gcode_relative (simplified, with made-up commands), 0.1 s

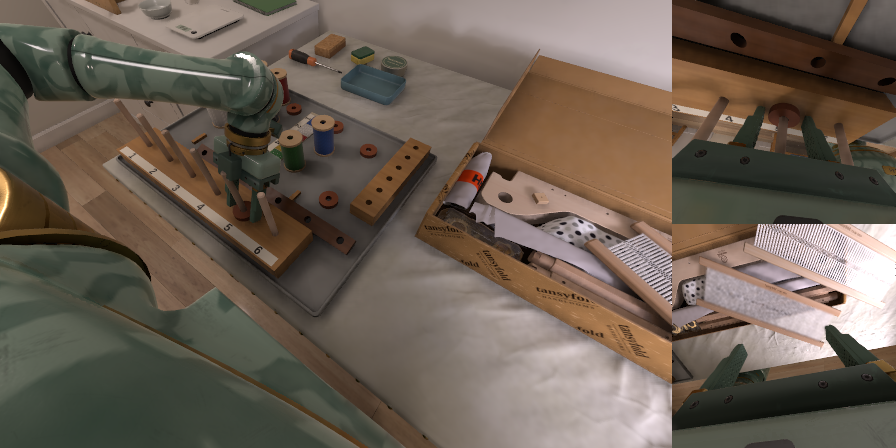R 537 -430 323, 0 0 -100, 0 -100 0, 110. L 332 360 57, -42 0 -91, 1 -100 -1, 52. Base. Head 36 57. Camera 194 41 464, 44 32 -84, 59 -80 0

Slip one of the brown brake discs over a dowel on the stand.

T2 G91 G1 X-0.8 Y0.2 Z0.9 A0.0 B0.0 C0.0 S52.2
